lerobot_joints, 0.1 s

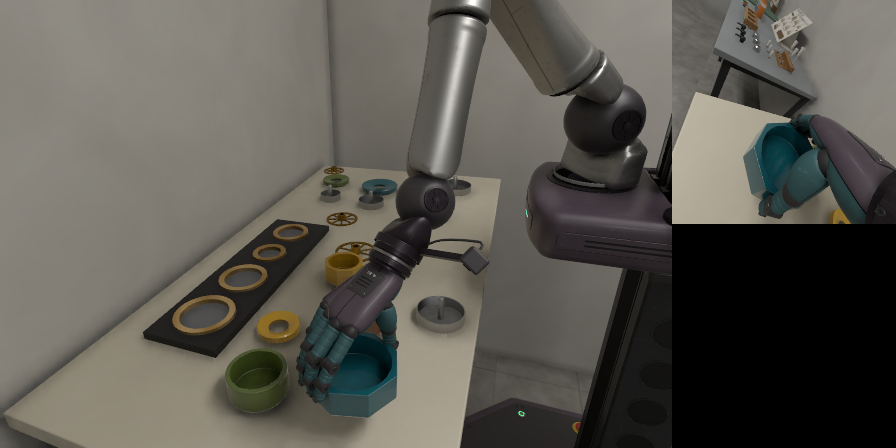R joints -30 45 27 113 15 -20 -36, 342 438 81, 6 12 -99, 46 88 14, 96, tips 16 -12 122, 21 115 119, 4 111 124, -12 112 119, -28 104 103. Torso joints 728. Base. Camera 191 835 490, 36 -83 -42, -93 -38 -5
{"j1.pos": -30.4, "j2.pos": 44.9, "j3.pos": 27.1, "j4.pos": 113.3, "j5.pos": 15.3, "j6.pos": -19.6, "j7.pos": -36.0, "grip.pos": 100, "thumb_x.pos": 15.5, "thumb_y.pos": -11.8, "thumb_z.pos": 122.1, "index_x.pos": 21.4, "index_y.pos": 114.7, "index_z.pos": 118.8, "middle_x.pos": 4.1, "middle_y.pos": 110.7, "middle_z.pos": 124.3, "ring_x.pos": -12.3, "ring_y.pos": 111.8, "ring_z.pos": 119.2, "little_x.pos": -28.1, "little_y.pos": 103.6, "little_z.pos": 102.6, "t1.pos": 727.9, "forward.pos": 0.0, "left.pos": 0.0, "turn_left.pos": 0.0}

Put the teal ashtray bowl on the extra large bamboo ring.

{"j1.pos": -26.3, "j2.pos": 43.7, "j3.pos": 24.5, "j4.pos": 109.1, "j5.pos": 16.0, "j6.pos": -14.6, "j7.pos": -35.1, "grip.pos": 99, "thumb_x.pos": 9.7, "thumb_y.pos": 5.3, "thumb_z.pos": 124.1, "index_x.pos": 21.5, "index_y.pos": 94.7, "index_z.pos": 124.8, "middle_x.pos": 4.6, "middle_y.pos": 94.0, "middle_z.pos": 126.9, "ring_x.pos": -12.2, "ring_y.pos": 102.7, "ring_z.pos": 122.1, "little_x.pos": -28.1, "little_y.pos": 103.6, "little_z.pos": 102.6, "t1.pos": 727.9, "forward.pos": 0.0, "left.pos": -0.1, "turn_left.pos": 0.0}
